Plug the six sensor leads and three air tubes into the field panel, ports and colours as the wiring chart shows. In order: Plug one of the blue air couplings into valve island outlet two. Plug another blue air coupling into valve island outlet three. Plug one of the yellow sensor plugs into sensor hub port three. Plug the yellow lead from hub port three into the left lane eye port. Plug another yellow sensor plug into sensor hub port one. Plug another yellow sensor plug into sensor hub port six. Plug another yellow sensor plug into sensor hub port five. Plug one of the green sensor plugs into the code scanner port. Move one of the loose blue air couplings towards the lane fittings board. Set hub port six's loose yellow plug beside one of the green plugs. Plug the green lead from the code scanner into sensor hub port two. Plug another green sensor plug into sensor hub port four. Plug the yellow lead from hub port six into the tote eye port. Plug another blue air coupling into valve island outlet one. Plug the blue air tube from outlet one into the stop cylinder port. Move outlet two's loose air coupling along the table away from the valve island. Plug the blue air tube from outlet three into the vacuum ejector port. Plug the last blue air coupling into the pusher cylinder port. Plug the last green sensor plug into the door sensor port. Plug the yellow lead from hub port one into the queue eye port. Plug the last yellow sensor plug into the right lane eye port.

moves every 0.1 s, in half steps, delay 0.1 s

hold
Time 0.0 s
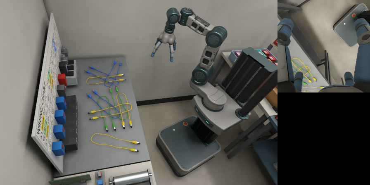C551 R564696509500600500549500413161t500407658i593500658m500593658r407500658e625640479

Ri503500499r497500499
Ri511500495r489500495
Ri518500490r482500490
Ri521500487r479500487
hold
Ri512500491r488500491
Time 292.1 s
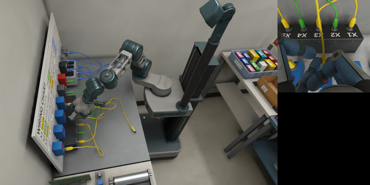C551 R438724387458590492451470418033t500469628i476500598m500521654r479500654e507652448

R498500498500498500500
R494500498
R492500499500498500500
R492500499
R492500499
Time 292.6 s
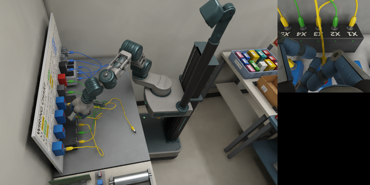C551 R437724386458590491452470417033t500469628i476500598m500521654r479500654e506652447

R494500498
R496500498
hold
hold
R494500500
R490502499
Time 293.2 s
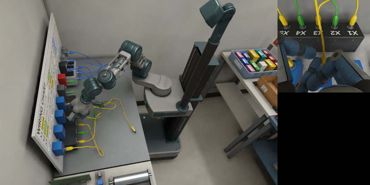C551 R436724386458590491452470417033t500469628i476500598m500521654r479500654e506652447

R486502497
R486502497
R486500499
R484502499
R480502497
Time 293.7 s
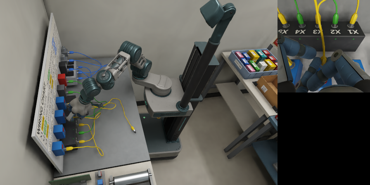C551 R435724386458590491453470417033t500469628i476500598m500520654r480500653e505653446

R480502497
hold
hold
R492502501
R498500502
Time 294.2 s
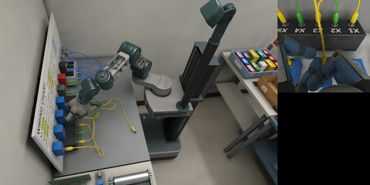C551 R434725385458590491453470417032t500469628i476500598m500520654r480500653e504653445

R500500502
hold
hold
Rm500505499r495500499
hold
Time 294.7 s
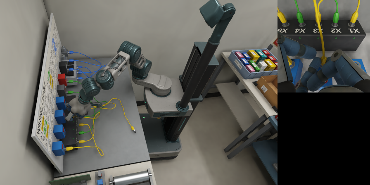C551 R434725386458590491453470417033t500469628i476500598m500521654r479500654e504653446

Rm500505499r495500499
Rm500505499r495500499
Rm500506499r493500500
Rm500506502r495500502
Rm500501502r500500502
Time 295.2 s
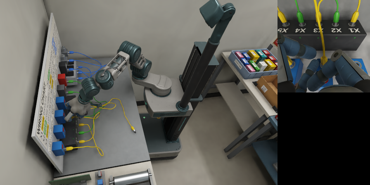C551 R434725386458590491452470418041t500469628i476500598m500529653r470500653e504653446

Rm500498502r503500502
Rm500498502r502500502
Rm500500502r500500502
Rm500502502r498500502
hold
R502498500r499500501
R520490505502494498500
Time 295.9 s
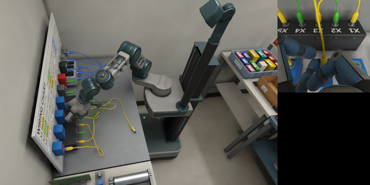C551 R434724386458590491452470418043t500469628i476500598m500531657r469500657e504653446

R545482511504486496500
R568486519508474493500e531482544
R582500524509460491500e534480556
R588518528511446487500e530482562
R588532528511438485500
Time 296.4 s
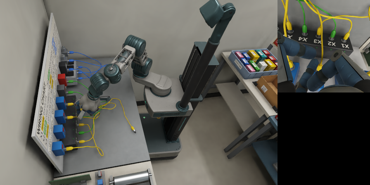C551 R450723390465593487473476407043t500469628i476500598m500531657r469500657e511649454

R586540528509432485500
R584542528507430487500
R584542526503430488500
R584542524501430488500
R582544522497430490500
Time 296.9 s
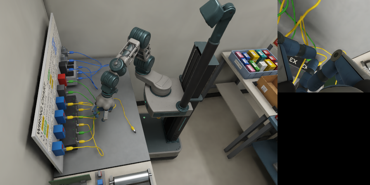C551 R476735397488597477538483409043t500469628i476500598m500531657r469500657e517645470

R582544522493430490500
R582546522491430493500
R582546520490430495500
R581546516486432495500
R579546517486438495500
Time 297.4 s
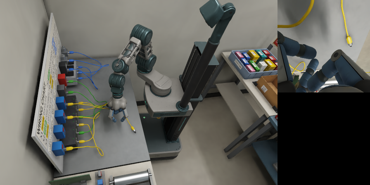C551 R496746402508595470581476446043t500469628i476500598m500531657r469500657e519645474

R571542513486448497500
R557534510486458499500
R537522507490470499500
R518512505494484498500
R506504502498494498500
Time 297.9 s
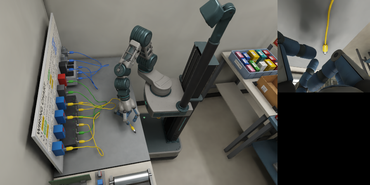C551 R512755405523591465595471486043t500469628i476500598m500531657r469500657e519646473

hold
hold
R500500500500500500500
R500504498
R504520494500502500500
R507536489e497520480
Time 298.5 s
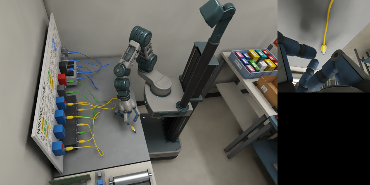C551 R512756405524591465594470487043t500469628i476500598m500531657r469500657e518647472

R511548489498504500500e494524474
R511550491498504502500
R505540492
R504526494
R502514500
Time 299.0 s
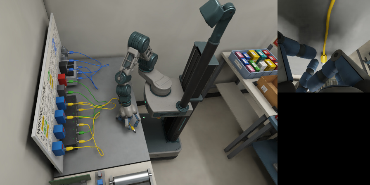C551 R514767402523591465594470485043t500469628i476500598m500531657r469500657e516652466

R500508500
hold
hold
hold
Rm500495501r505500501
Rm500488495r512500495
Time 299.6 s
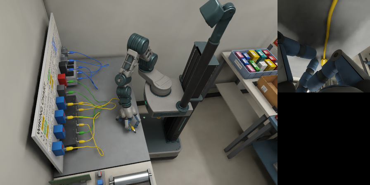C551 R514769402522591464594471485042t500469628i476500598m500530658r470500657e515653464

Rm500488495r512500495
Rm500488495r512500495
Rm500488494r512500494
hold
hold
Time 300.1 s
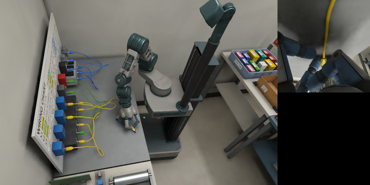C551 R514769402522591464594471485034t500469628i476500598m500521654r479500654e515653464

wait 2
R498480498500504500500
R494460494502506500500
R487450491504512500500
R481450485506518500500
R475454482508524499500
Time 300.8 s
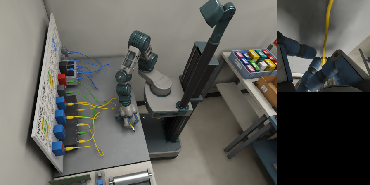C551 R513762401520591464593471479034t500469628i476500598m500521654r479500654e518649468

R470458478510530499500
R468464474510534499500
R466468474510536501500
R464470472508536501500
R464472472508536501500
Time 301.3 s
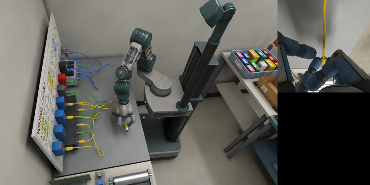C551 R505751395511594468583474451034t500469628i476500598m500521654r479500654e519647469

R464474470508536501500
R464474470506536504500
R464474472504536504500
R462474473504538504500
R460476473504538504500
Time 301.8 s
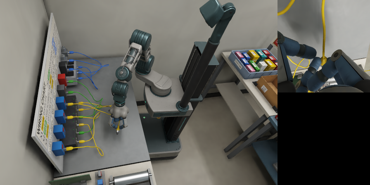C551 R494744387499596472562479425034t500469628i476500598m500521654r479500654e518646464

R460478475502536504500
R460478477500536504500
R458478479500538504500
R456478477500538506500
R454480479500536506500
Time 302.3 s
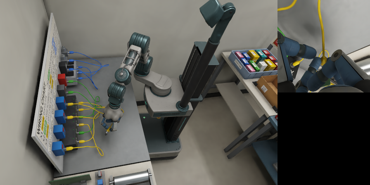C551 R483737381487596476532482407034t500469628i476500598m500521654r479500654e516647458

R456480479498536506500
R454478479496536506500
R456478477496536506500
R454480477496536506500e492514467
R454480477497538508500e494518464
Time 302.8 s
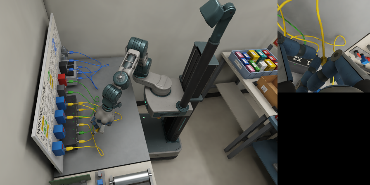C551 R471732375476595481500481402034t500469628i476500598m500521654r479500654e514649450

R454480479495536508500
R454480477493536509500
R452482477493536509500
R450486477493532509500
R448490480495528508500
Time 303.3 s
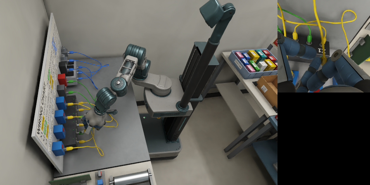C551 R457726369464593487468475409034t500469628i476500598m500521654r479500654e511653440

R447492484496522506500
R451496485496514504500
R463498491
R478498496498502502500
hold
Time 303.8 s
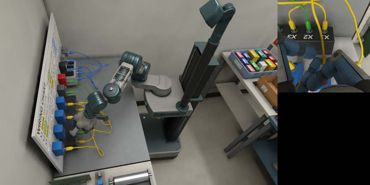C551 R444724365459591490454470417034t500469628i476500598m500521654r479500654e507657431

R498500498500500502500
hold
hold
R496500502
R492500501
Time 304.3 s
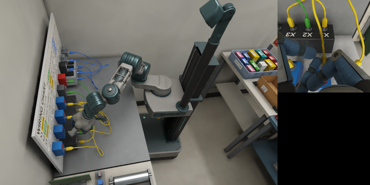C551 R443724364458590490454469417033t500469628i476500598m500521654r479500654e506657430

R490500499500500498500
R492500499
R494500498
R494500498
hold
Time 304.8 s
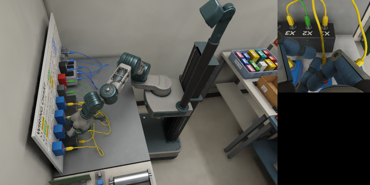C551 R441725364459591490454470417033t500469628i476500598m500521654r479500654e505658429

hold
hold
R494500500500502500500
R490500499
R488500497
